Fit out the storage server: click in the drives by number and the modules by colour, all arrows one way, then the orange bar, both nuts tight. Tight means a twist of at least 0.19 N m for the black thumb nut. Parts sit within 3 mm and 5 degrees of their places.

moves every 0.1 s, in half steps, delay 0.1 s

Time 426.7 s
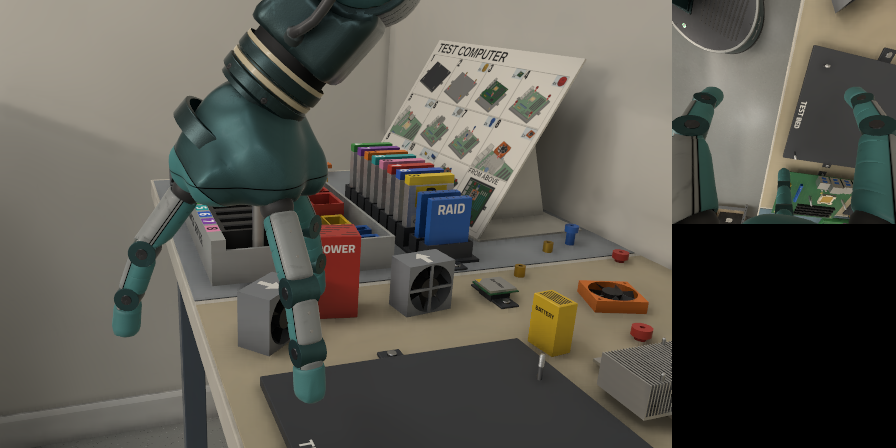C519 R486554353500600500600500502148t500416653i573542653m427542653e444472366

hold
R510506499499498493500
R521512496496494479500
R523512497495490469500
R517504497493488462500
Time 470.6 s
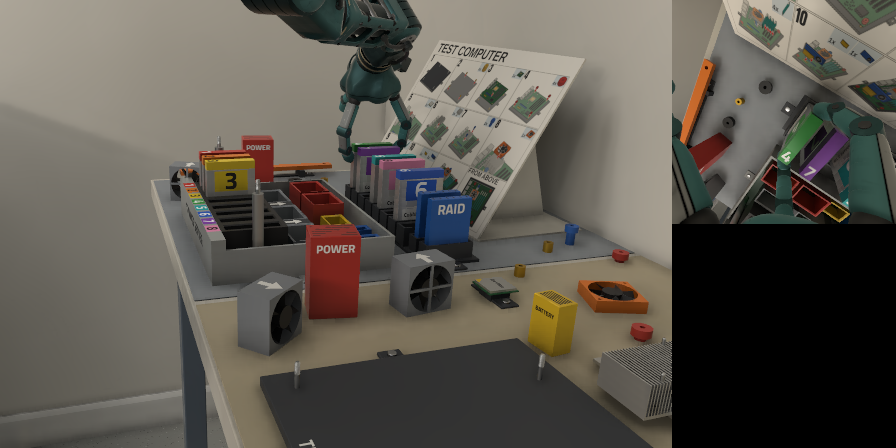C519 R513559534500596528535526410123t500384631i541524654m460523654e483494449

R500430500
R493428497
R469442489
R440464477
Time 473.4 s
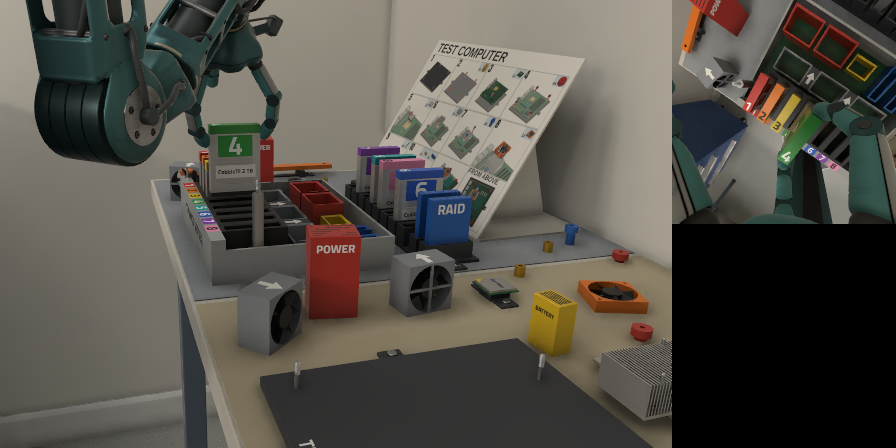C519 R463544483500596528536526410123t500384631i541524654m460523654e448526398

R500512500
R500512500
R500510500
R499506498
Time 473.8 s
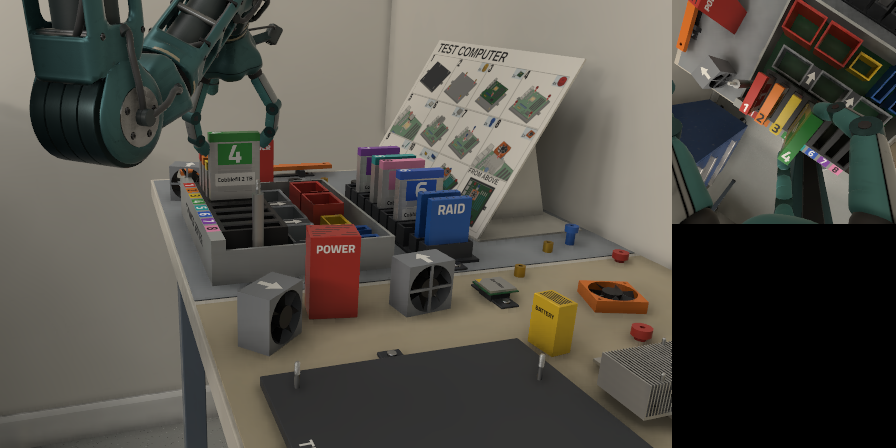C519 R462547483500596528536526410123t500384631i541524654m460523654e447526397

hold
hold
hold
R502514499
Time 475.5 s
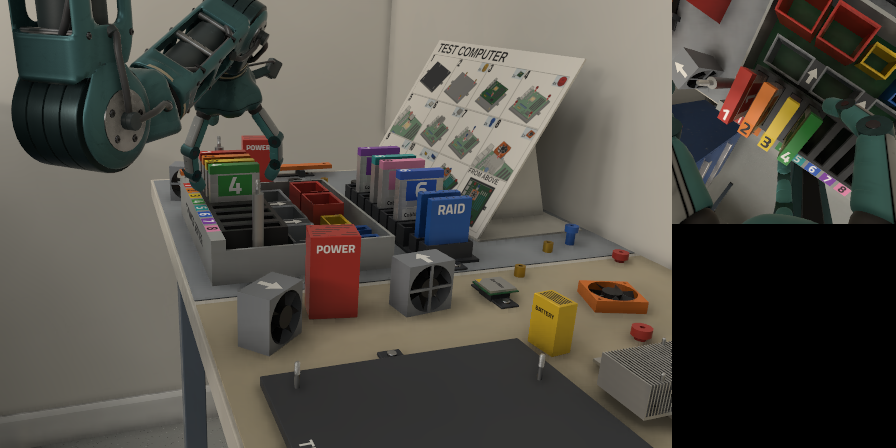C519 R462558483500596528536526410145t500384631i555532653m446531654e446526392

Ri490494501m509495500
hold
Ri495497500
Rm502499500
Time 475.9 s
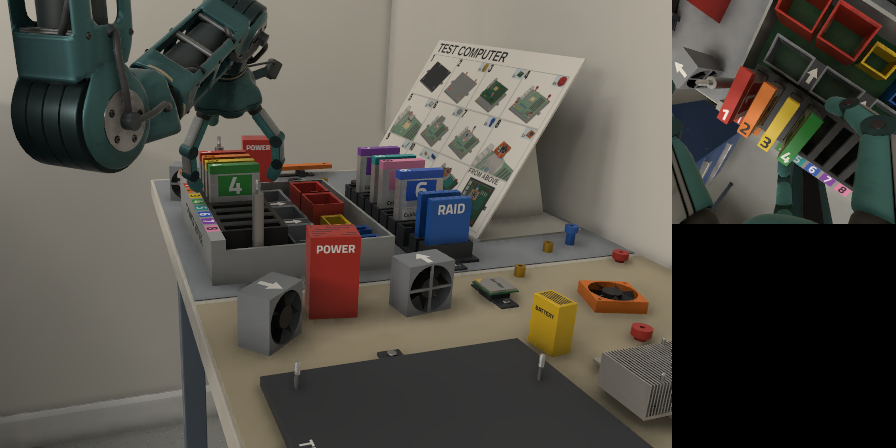C519 R462558483500596528536526410141t500384631i553530653m448530653e446526392

hold
hold
hold
R500466500
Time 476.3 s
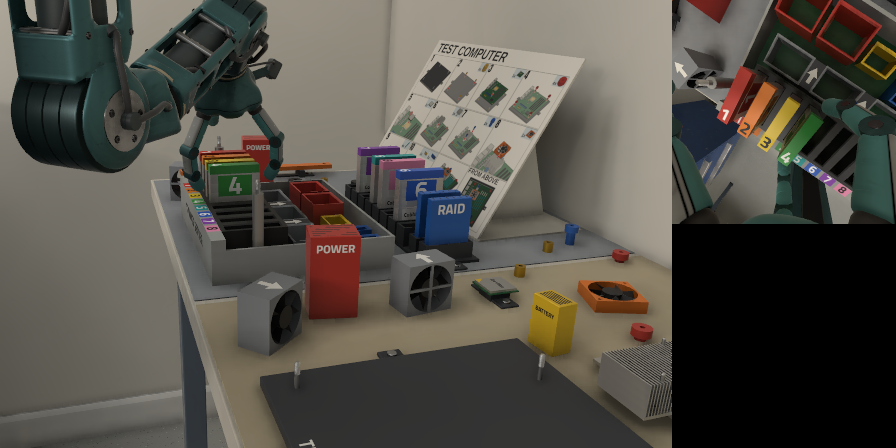C519 R462558483500596528536526410138t500384631i550529652m449529653e446526392

R504436502
R522446512
R542476521
R551494524
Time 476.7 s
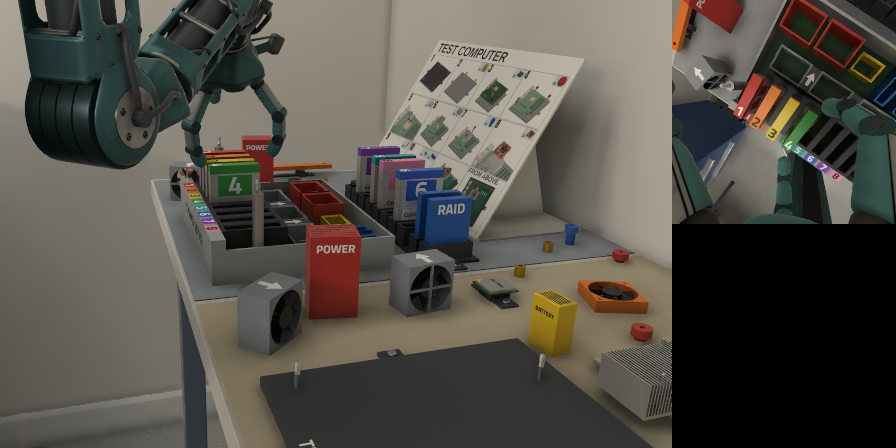C519 R464549484500596528536526410138t500384631i550529652m450529653e447526397

R549502523
R529514515
R509524503
R499530498
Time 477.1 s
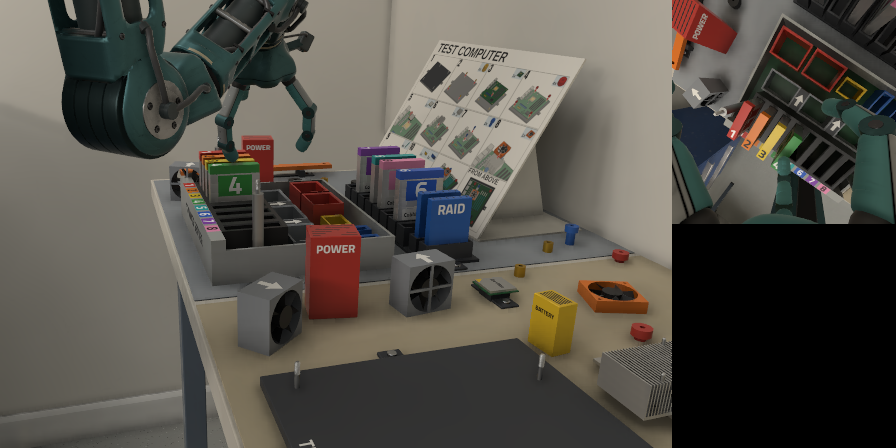C519 R473549488499596528536526410138t500384631i550529652m450529653e451525403

R499538498
R501536502m497502502
Rm497502504
Rm499500504
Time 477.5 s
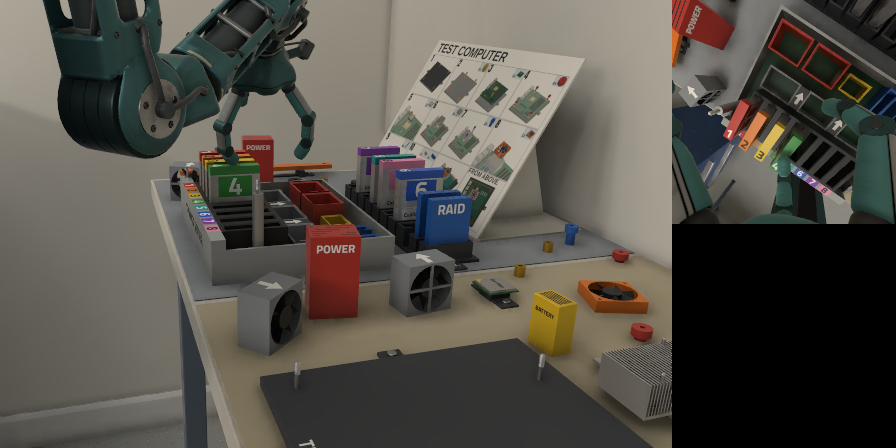C519 R473551488497596527535526410135t500384631i550529652m453527650e452525404

R505530504504500495500m502499505
Rm503498505
Rm505497505
R503526505m505497505
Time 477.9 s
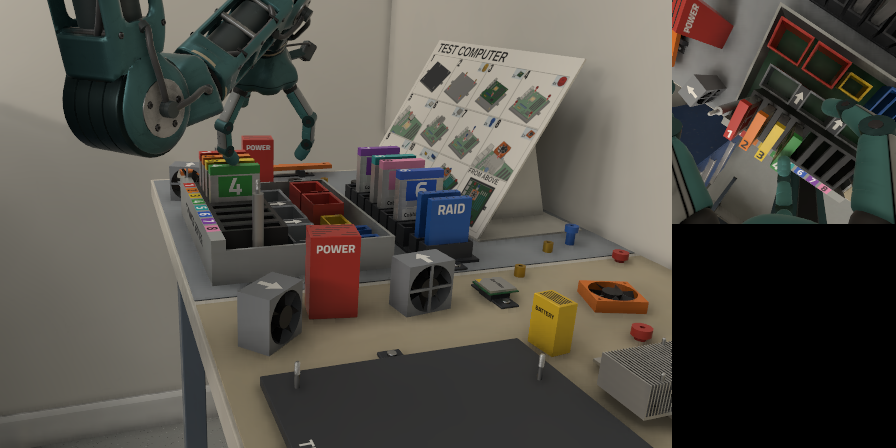C519 R473551488496597525535525410135t500384631i550529652m454527650e452525404

R504508507m503498505
R508490509m501500504
R525484517m495503502
R544482524505500497500m493504499
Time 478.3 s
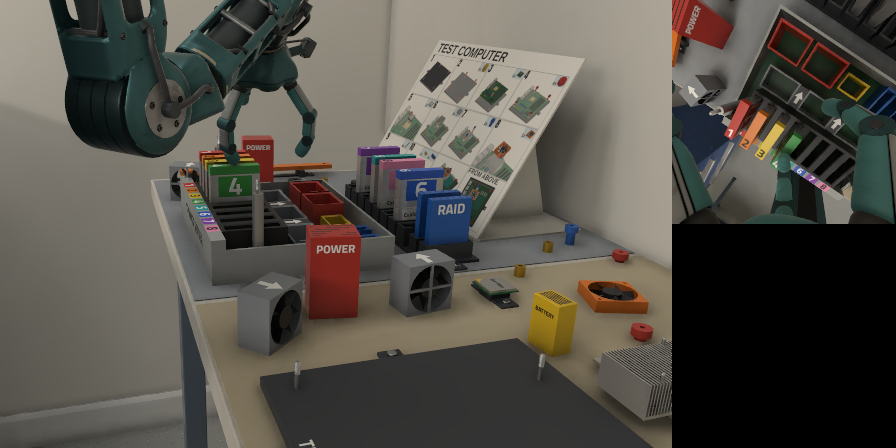C519 R474550488497597526535525410134t500384631i550529652m454526655e452525405

R566486531501500502500m495503498
R581492540500500504500m499501497
R589498545
R591502546499502503500
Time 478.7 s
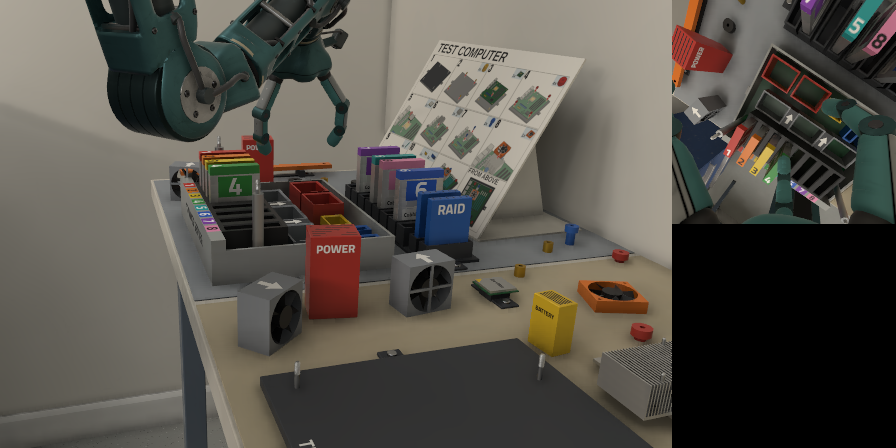C519 R487547495496596527535526410138t500384631i550529652m450529653e461522414

R591500546498502504500
R589498545498500504500
R588502543498500504500
R584510541499502503500
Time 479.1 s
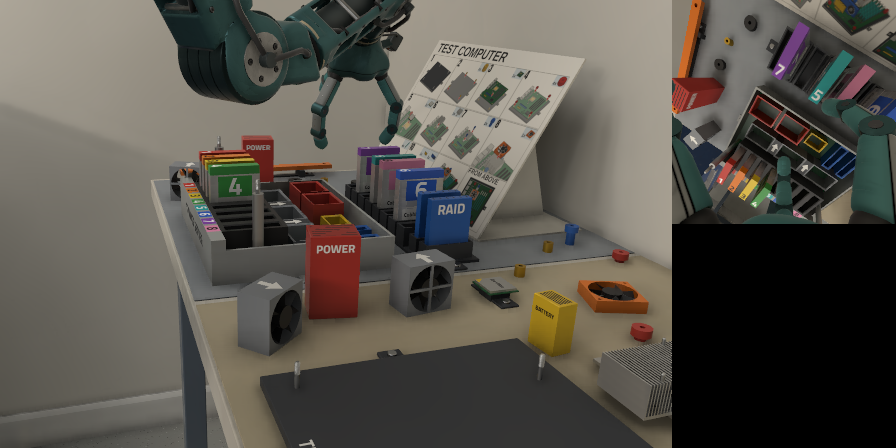C519 R506547505493597525534526410138t500384631i550529652m450529652e475514427

R564530532499502503500
R541550519
R517552508
R506542501
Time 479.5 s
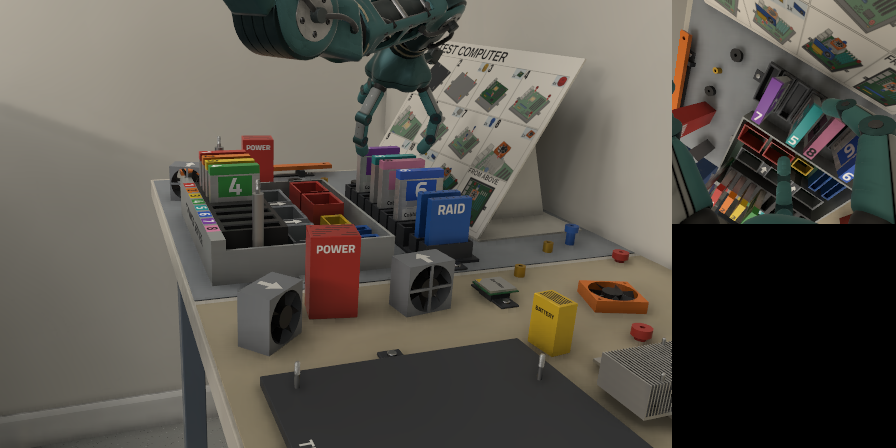C519 R521553512491597524533526409138t500384631i550529652m450529652e486504435

R500522500
hold
R499502498
hold
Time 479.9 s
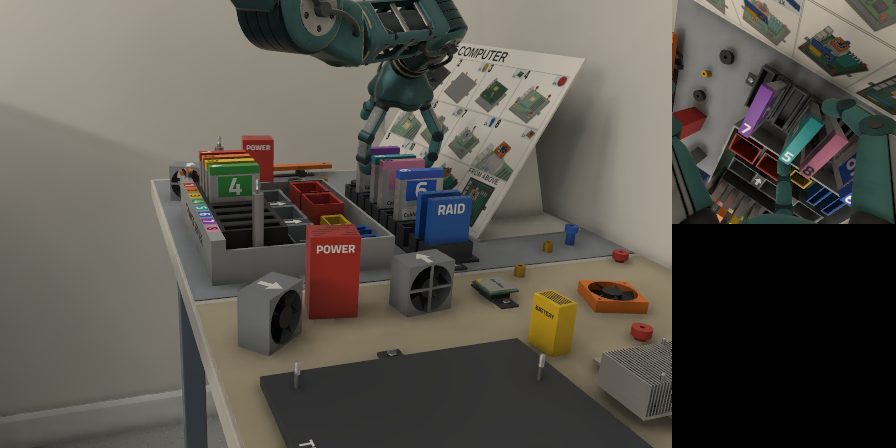C519 R521559512491597524533526409138t500384631i550529652m450529652e486503435

hold
hold
Ri482489500m518490500
hold
hold
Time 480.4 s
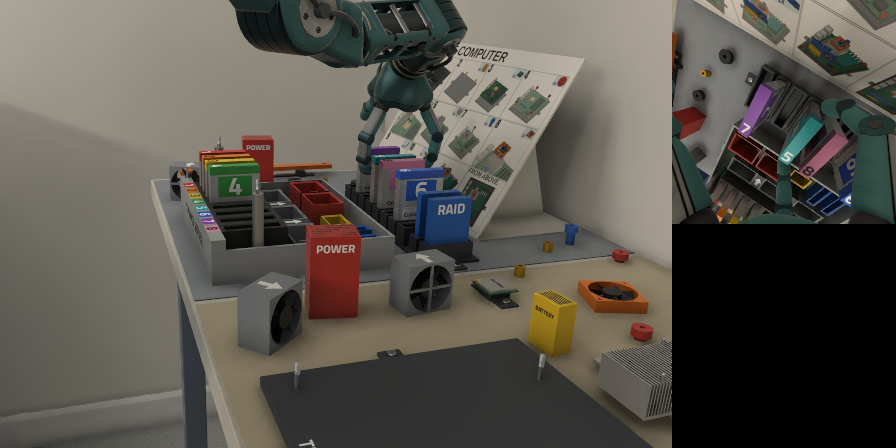C519 R521559512491597524532526409132t500384631i546527653m453527653e486503435

Ri485491498m515491498
Ri481489497m519489497
hold
Rm519489497
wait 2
R498476501
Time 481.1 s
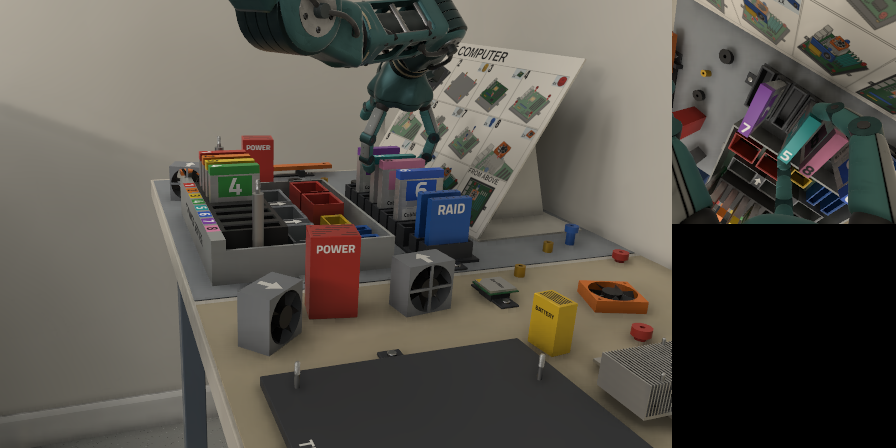C519 R521559512491597524532526409123t500384631i540523654m459523654e486503435

R498450501
R501432502
R492432495
R464450485
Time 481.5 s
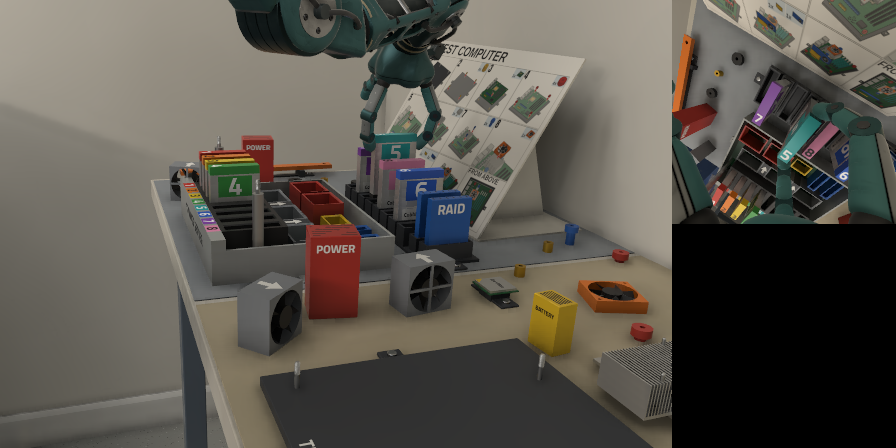C519 R521548512492597524532526409123t500384631i540523654m460523654e486504435

R430474474
R411490462
R408494457
R418498443501498502500
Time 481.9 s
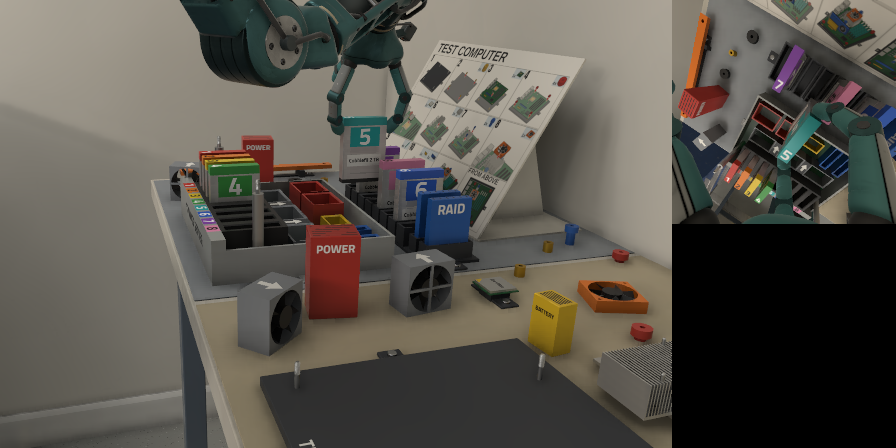C519 R506543506492597524532526409123t500384631i540523654m460523654e478511429

R431498430
R439500420
R441500419
R433498429500500500500
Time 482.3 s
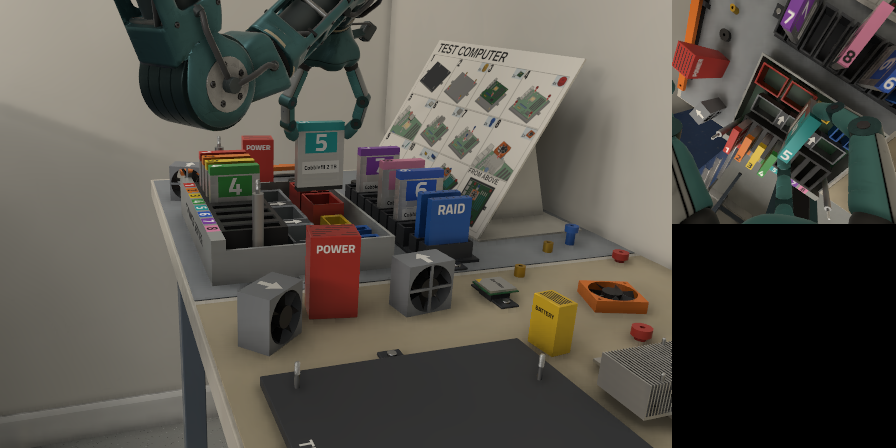C519 R491543491491596525533527409123t500384631i540523654m460523654e465521416

R421498444
R414500456
R419500467
R435500478
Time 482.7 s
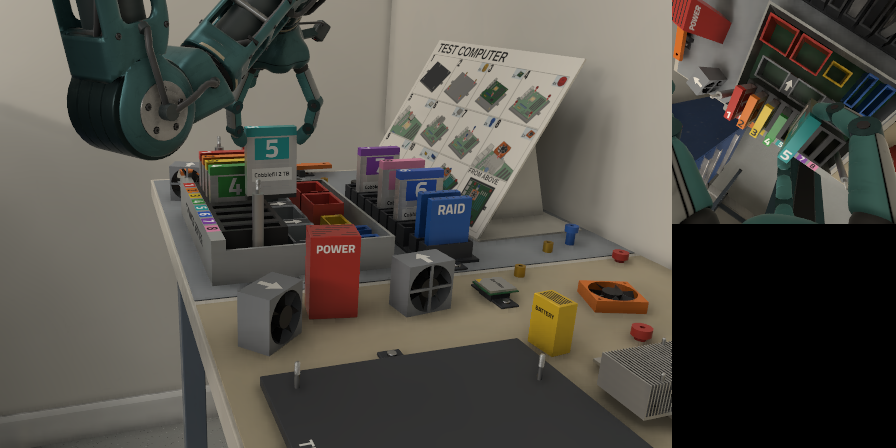C519 R474543479491596526533527409123t500384631i540523654m460523654e453525403

R456500483
R478498493
hold
hold
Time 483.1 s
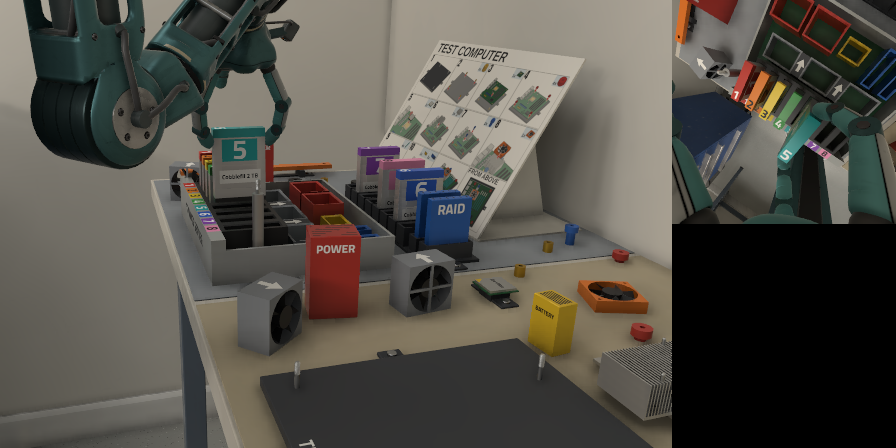C519 R465543476491596525533527409123t500384631i540523654m460523654e448526396

R500500500
hold
hold
hold
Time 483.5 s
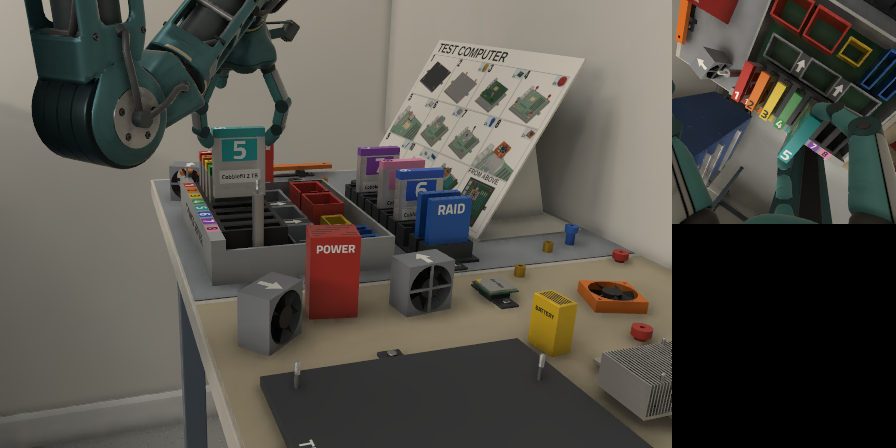C519 R465543476491596525533527409123t500384631i540523654m460523654e448526396

R501502497503500501500
R501506497504500502500
R499510498
R499512498
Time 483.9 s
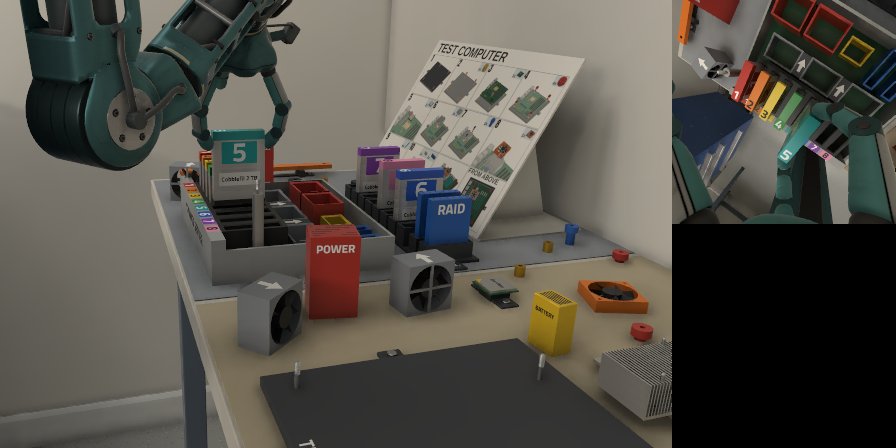C519 R465544476490596527532529410123t500384631i540523654m460523654e447526395

R499512498
R500510500
R500506500
hold
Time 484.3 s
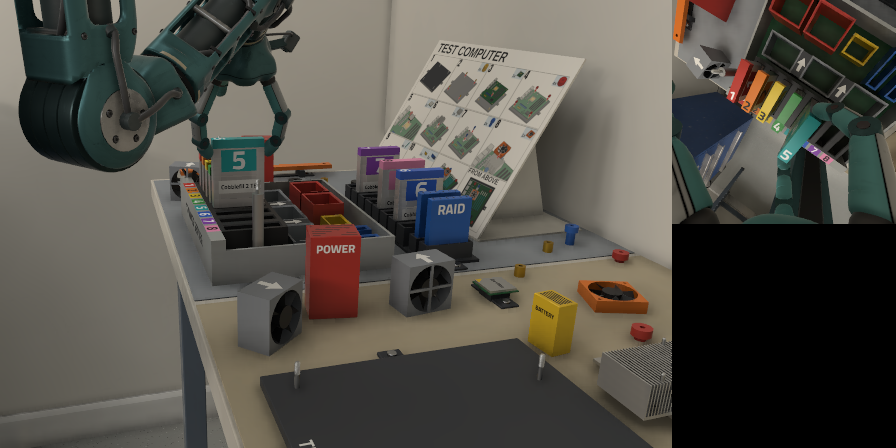C519 R465547476490596527532529410123t500384631i540523654m460523654e446526394

hold
hold
R500514500
R500532500
R500544500
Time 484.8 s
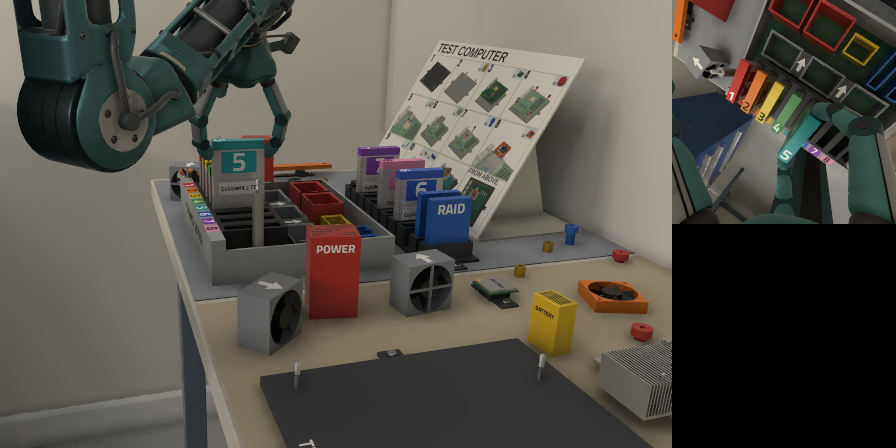C519 R465548476490596527532529410123t500384631i540523654m460523654e446526393

R500544500
R499532498
R501516497
hold
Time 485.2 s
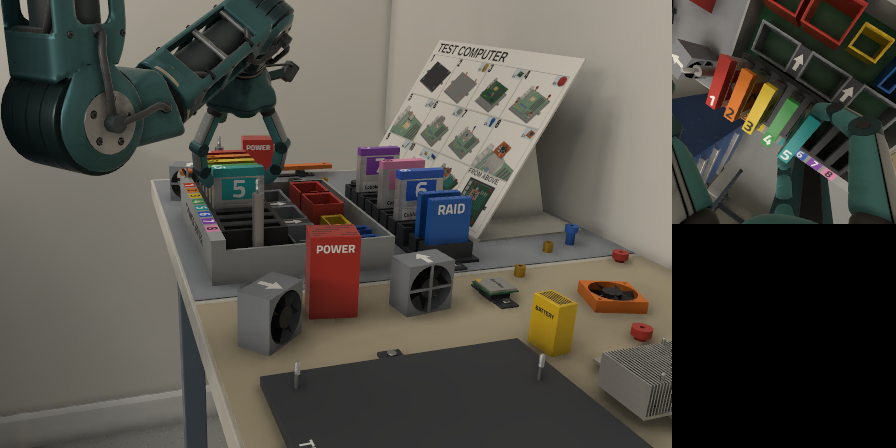C519 R465557476490596527532529410123t500384631i540523654m460523654e444526390

R500502500
hold
hold
Ri506503500m494503500
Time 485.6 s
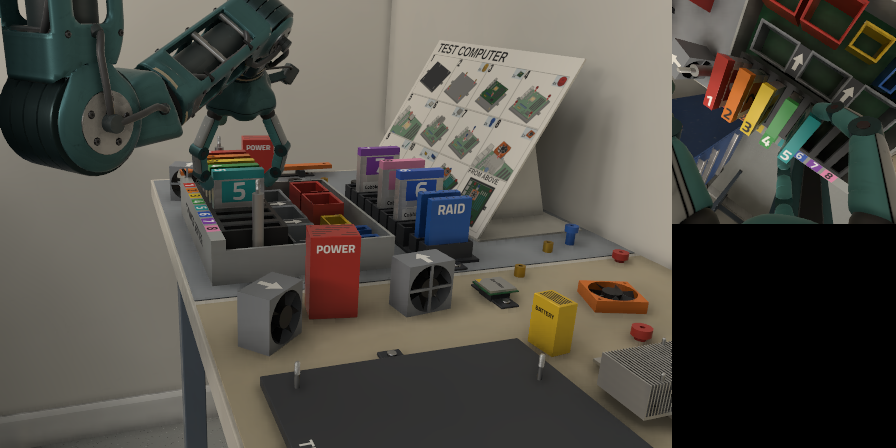C519 R465557476490596527532529410123t500384631i540523654m460523654e444526390

Ri517510499m483510499
Ri524514497m476514497
R500502500i515508498m485508498
Ri499499499m501499499
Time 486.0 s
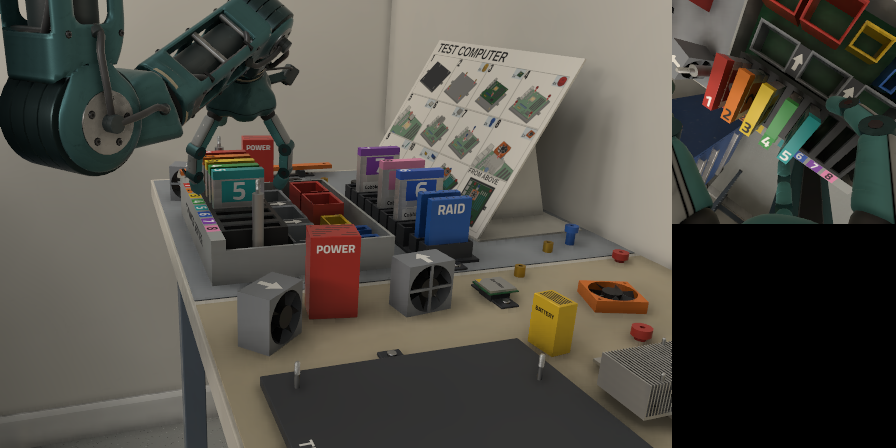C519 R465558476490596527532529410148t500384631i558534653m442534653e444526390

Ri491495500m509495500
Ri491495500m509495500
hold
hold
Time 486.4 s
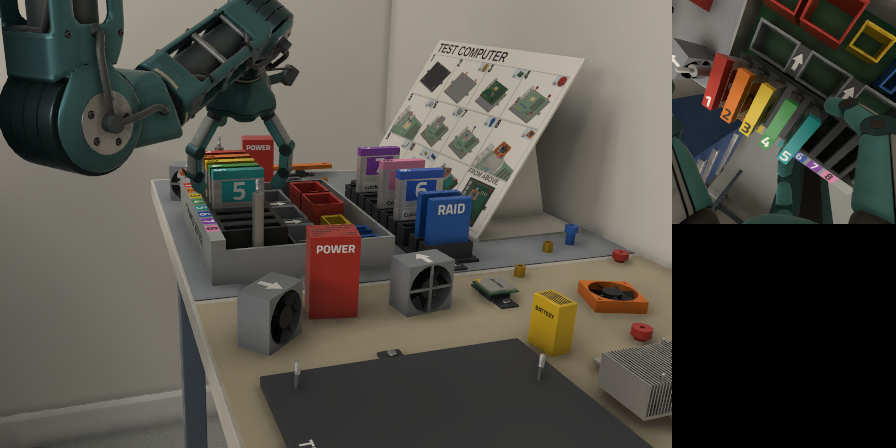C519 R465558476490596527532529410140t500384631i552530652m448530652e444526390

hold
R500472500
R504448502
R522454512
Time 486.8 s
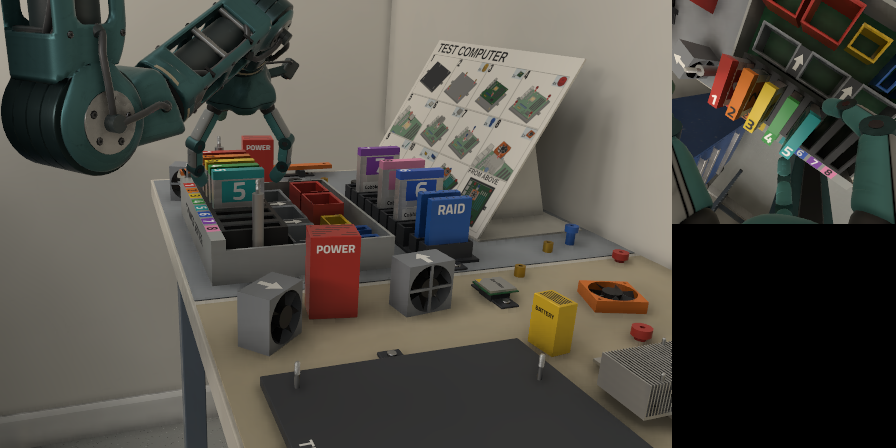C519 R465554476490596527533529410138t500384631i551529652m449529652e444526391

R541476519
R550492525
R549504523
R529514515
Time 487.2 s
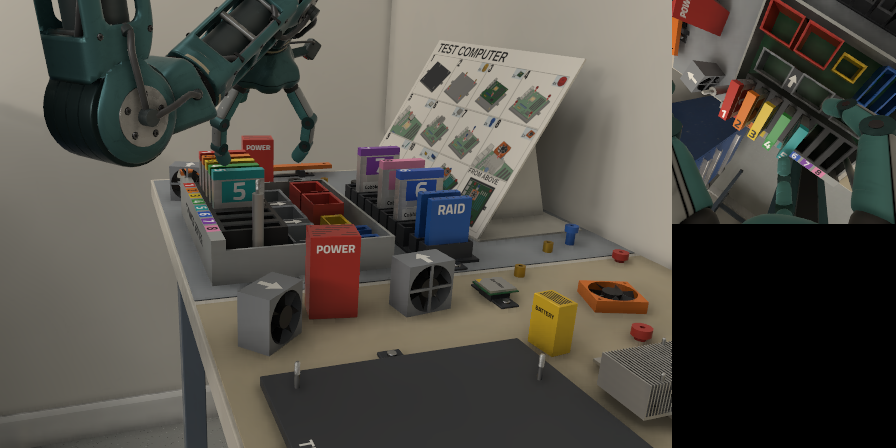C519 R474549480490596527532529410138t500384631i551529652m449529652e450526398

R510524505
R500528500
R499536498
R500536500m499501503
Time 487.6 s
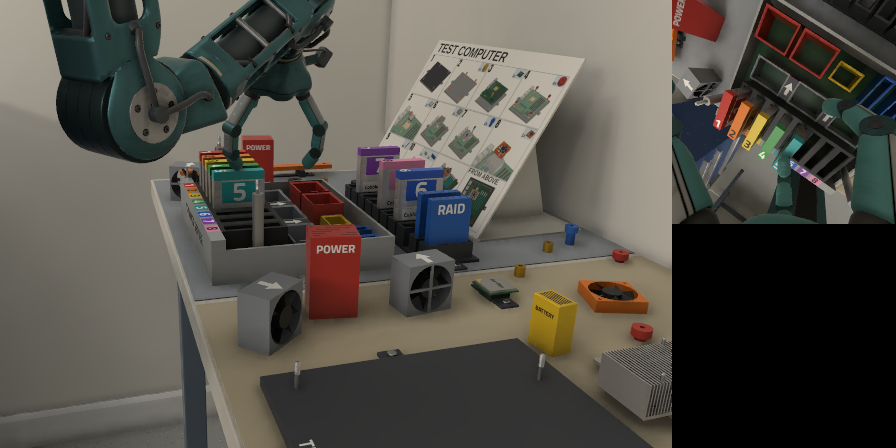C519 R476552481489596527532529410137t500384631i551529652m451528650e452525401

R504532502m501499504
Rm505497505
Rm507496505
R503526501m510494505
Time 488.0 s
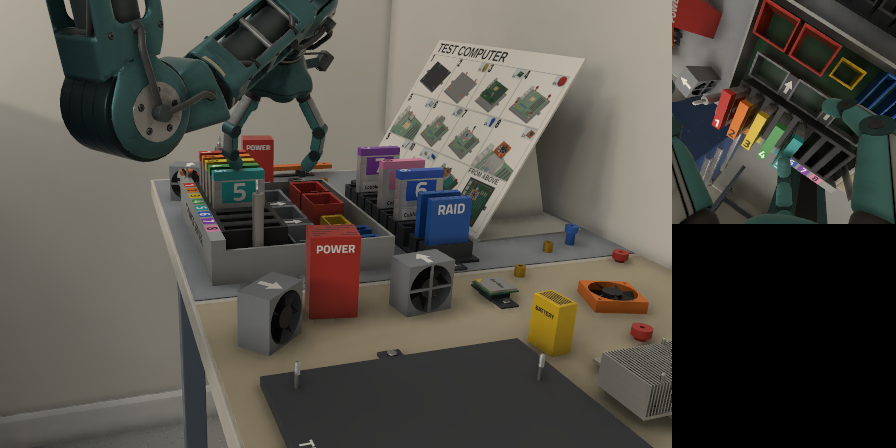C519 R476552481487596525531528409137t500384631i551529652m452528650e452525402

R504508502m510494505
R508490505m509495505
R528482510m503498504
R548480512503498493500m496503500
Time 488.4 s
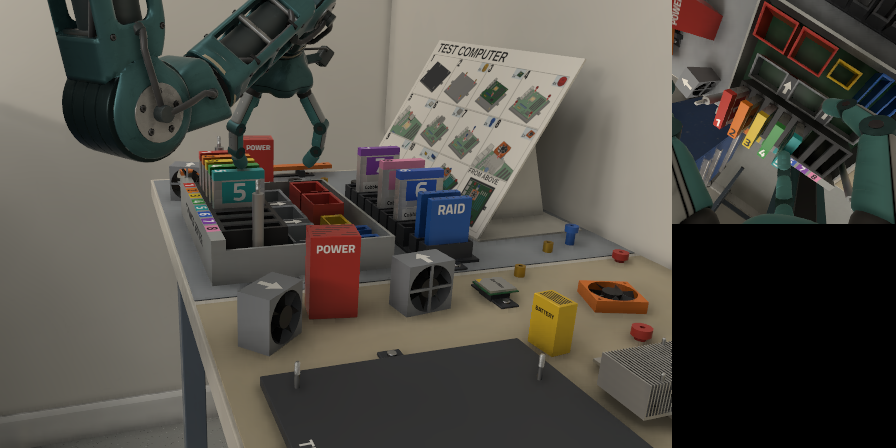C519 R477550481489596525532527409131t500384631i551529652m459524655e453526402

R571486511500500496500m492505497
R588494514496500498500m493504496
R597498518495500496500
R600500519495500496500
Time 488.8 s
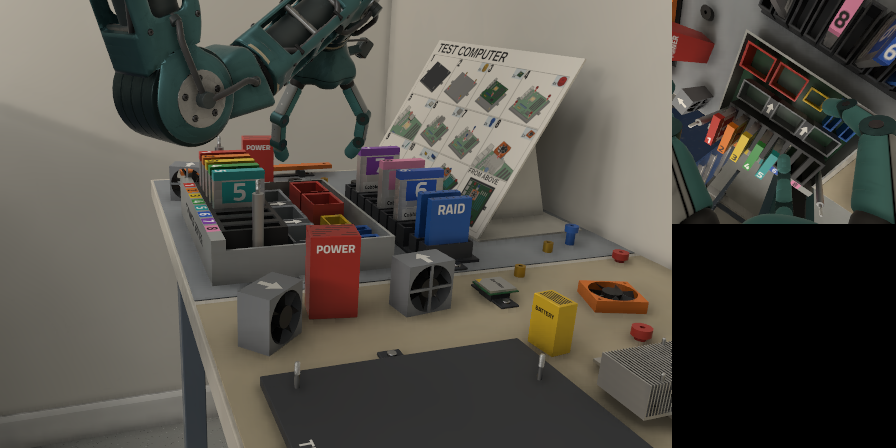C519 R494548484491597524533525409136t500384631i551529652m452528653e461523410

R600502519493500497500
R597500518493502497500
R596502516495502496500
R591508515495500496500
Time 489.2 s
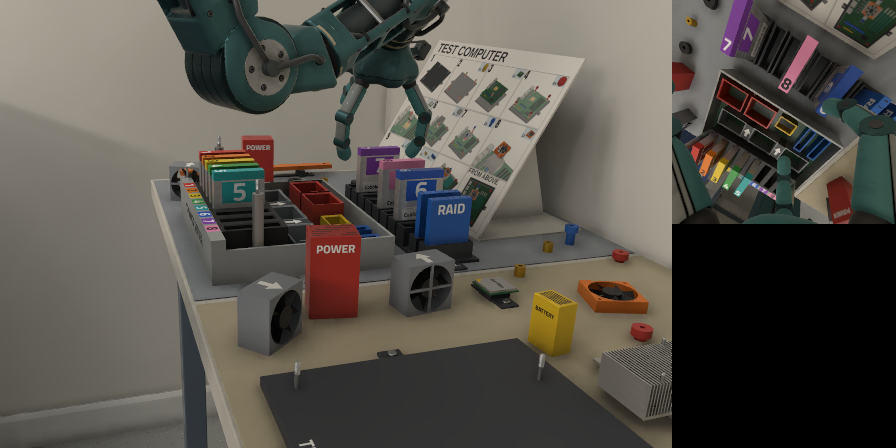C519 R515548488492598519533521408138t500384631i551529652m451529652e476516419

R570528512496500498500
R546548508
R521550503499500498500
R506538501
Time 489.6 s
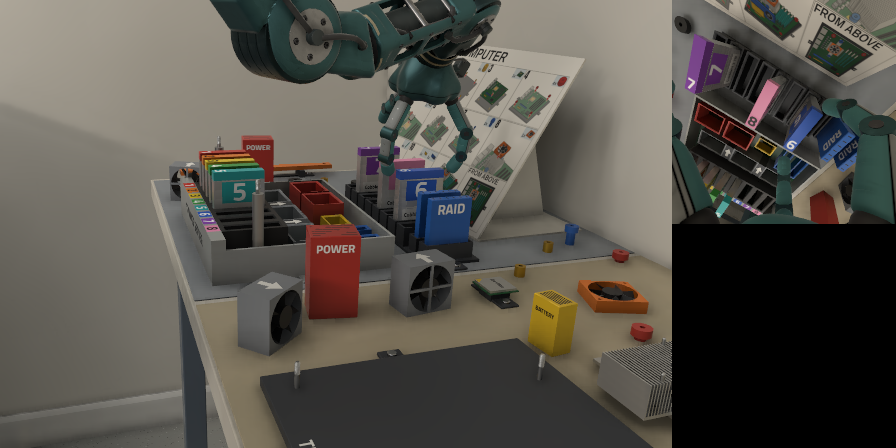C519 R529556490493598517533518407138t500384631i551529652m450529652e486509424

R498522501
R497508499
hold
hold
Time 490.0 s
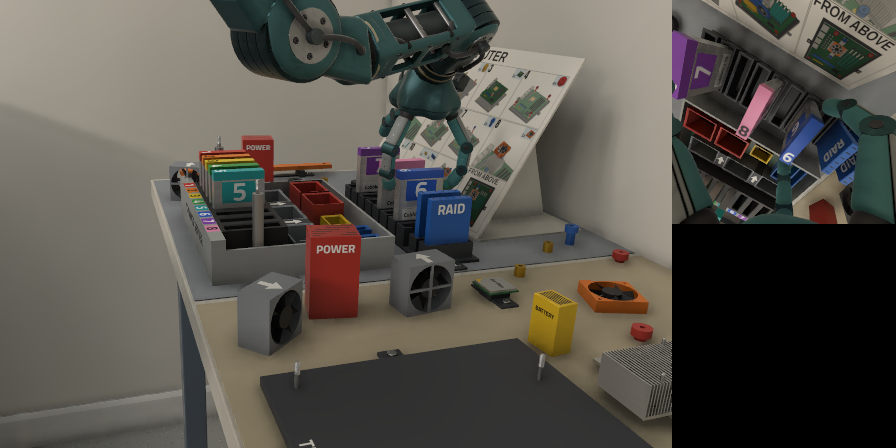C519 R529559490494598517533518407138t500384631i551529652m450529652e486509424

hold
Ri481489500m518490500
hold
hold
Ri483490498m515492498
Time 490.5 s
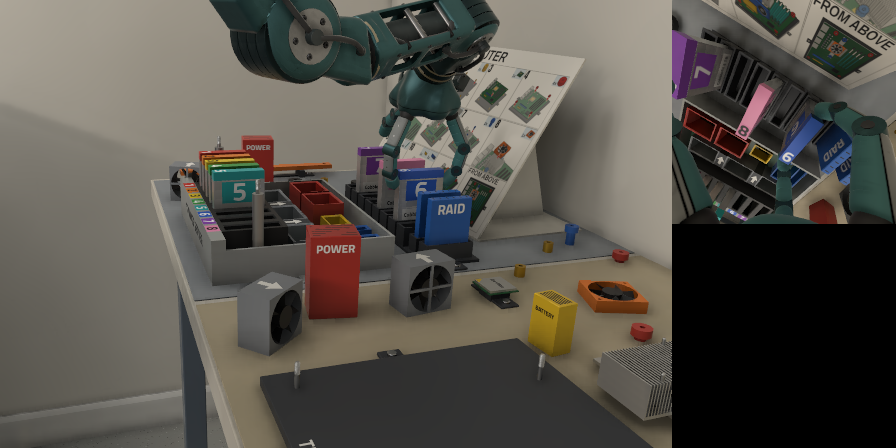C519 R529559490494598517533518407124t500384631i541524653m459524653e486509424

Ri480488497m518489497
hold
hold
Rm519489497
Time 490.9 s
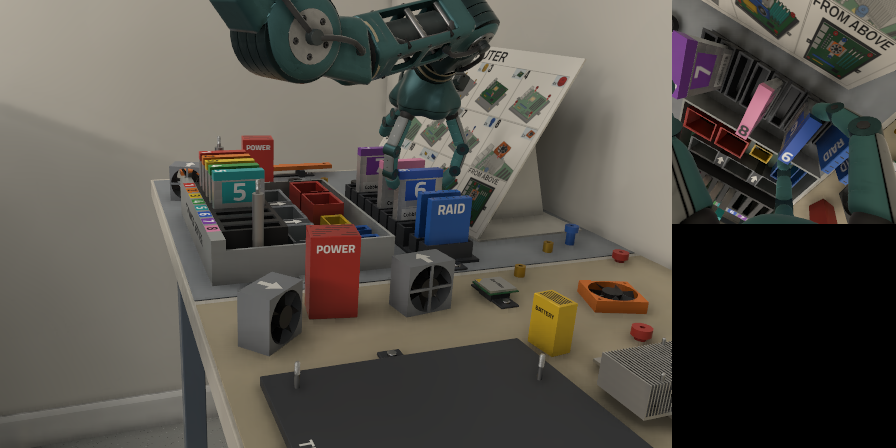C519 R529559490494598517533518407123t500384631i540523654m459524654e486509424

hold
hold
R500472500
R500444500
R500426500
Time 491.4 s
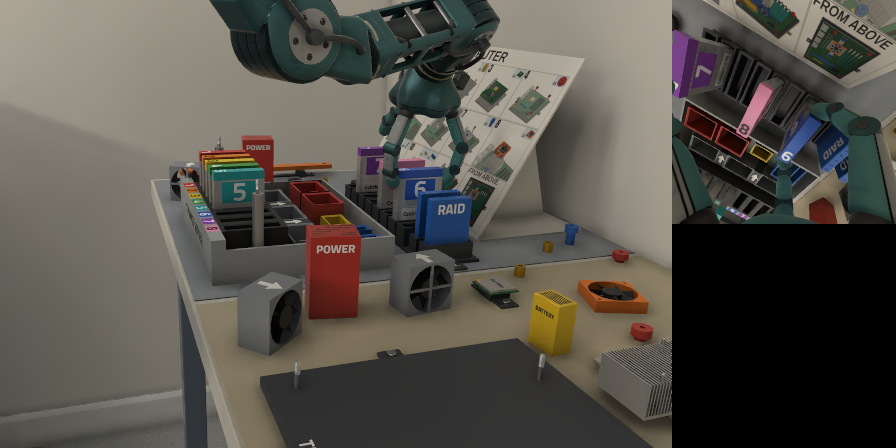C519 R529557490494598516534518407123t500384631i540523654m459524654e486509424

R491424497
R460444486
R423470473
R399488465
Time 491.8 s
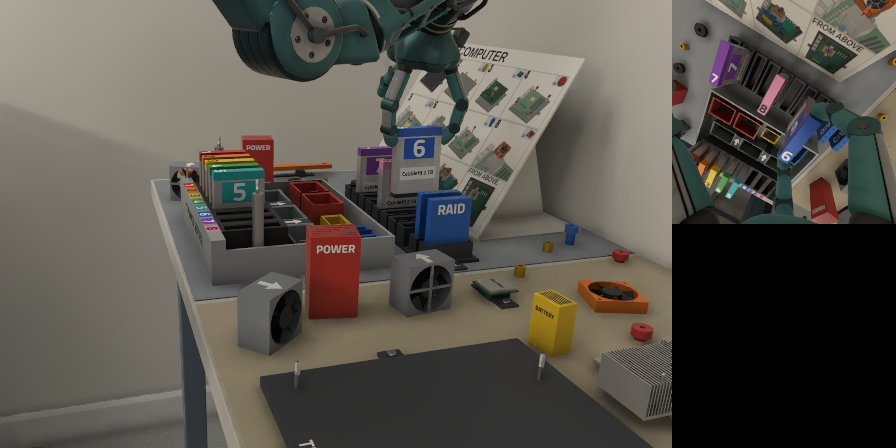C519 R525543489494598517533518407123t500384631i540523654m459524654e485510424

R393494464500502500500
R392500463
R394500461
R394500461
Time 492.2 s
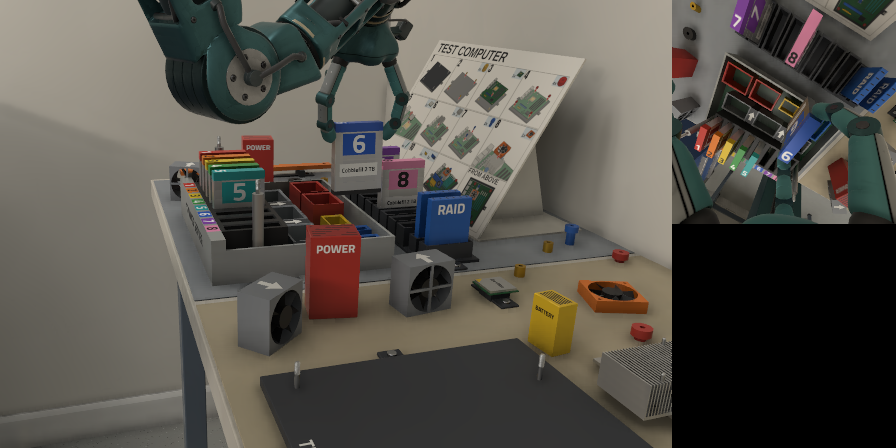C519 R503541481495598517532518407123t500384631i540523654m459524654e470520415

R395500463501500502500
R396498465
R403500465
R425506472
